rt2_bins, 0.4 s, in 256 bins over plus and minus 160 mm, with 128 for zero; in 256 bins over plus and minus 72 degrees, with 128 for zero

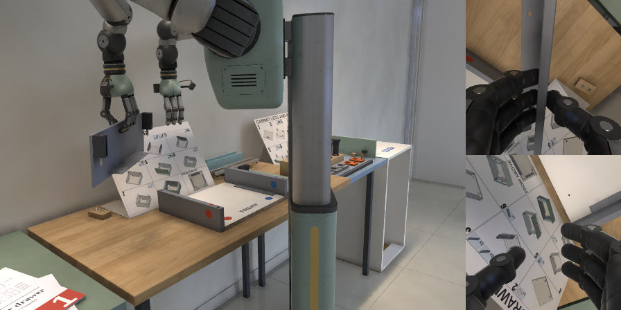R 358 -361 309, 0 0 -100, -51 86 0, 36, tips 0 -28 145, 23 26 147, 0 26 146, -23 26 146. L 421 -36 341, 0 1 -100, 100 -1 0, 2, tips 0 10 144, 23 -10 147, 0 -10 146, -23 -10 146. Base. Camera -27 1035 521, 11 -96 -24, -99 -11 -4

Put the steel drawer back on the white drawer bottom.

0 128 128 128 128 128 128 181 128 128 128 128 128 128 128 128 128 128 128 128 134 128 89 128 127 113 255 128 129 129 128 128 128 128 128 128 128 128 128 128 128 128
